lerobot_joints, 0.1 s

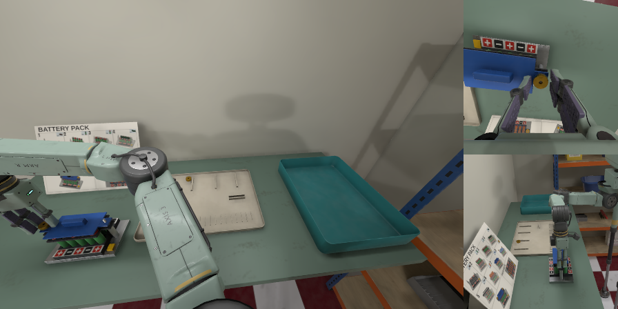R joints -20 102 -84 70 -81 99 -95, 571 510 126, 0 1 -100, -11 99 1, 35. Torso joints 614. Base. Camera 243 -11 560, 81 -10 -58, -12 -99 0
{"j1.pos": -20.0, "j2.pos": 101.6, "j3.pos": -84.3, "j4.pos": 70.2, "j5.pos": -80.9, "j6.pos": 98.9, "j7.pos": -95.1, "grip.pos": 29, "t1.pos": 614.2, "forward.pos": 0.0, "left.pos": 0.0, "turn_left.pos": 0.0}

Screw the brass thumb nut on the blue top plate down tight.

{"j1.pos": -20.1, "j2.pos": 100.9, "j3.pos": -83.3, "j4.pos": 70.0, "j5.pos": -81.8, "j6.pos": 99.6, "j7.pos": -123.5, "grip.pos": 29, "t1.pos": 614.2, "forward.pos": 0.0, "left.pos": 0.0, "turn_left.pos": 0.0}
